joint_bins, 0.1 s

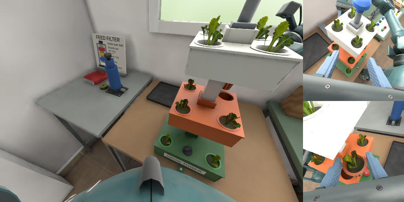R joints 85 70 -61 94 -36 90 -62, 410 -252 318, -10 84 -53, 99 12 1, 52. L joints 137 34 -86 96 -35 68 -13, 335 -19 493, 5 -72 -69, -100 -7 0, 61. Torso joints 262. Base. Head 0 42. Camera 113 0 466, 74 0 -67, 0 -100 0

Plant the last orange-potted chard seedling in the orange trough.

127 131 129 131 130 130 127 118 128 128 128 128 128 128 128 142 128 128 128 128 128 128
